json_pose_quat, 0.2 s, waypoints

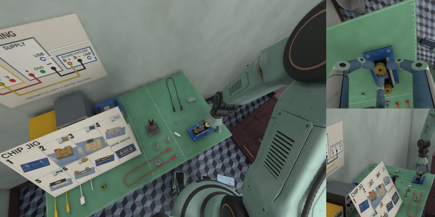R 338 14 39, 0 0 -100, -98 19 0, 31, tips 0 -23 133, 20 11 132, -20 12 133. Base. Camera 38 219 709, 49 7 -87, 13 -99 0
{"arm": {"position": [0.338, 0.014, 0.039], "rotation": [0.001, 0.636, -0.772, -0.001], "gripper": 0.031, "thumb": [0.000, -0.023, 0.133], "index": [0.020, 0.011, 0.132], "middle": [-0.020, 0.012, 0.133]}, "base": [0.000, 0.000, 0.000]}

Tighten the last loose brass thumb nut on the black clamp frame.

{"arm": {"position": [0.339, 0.014, 0.039], "rotation": [0.001, 0.634, -0.774, -0.001], "gripper": 0.021, "thumb": [0.000, -0.019, 0.132], "index": [0.016, 0.009, 0.131], "middle": [-0.016, 0.009, 0.131]}}
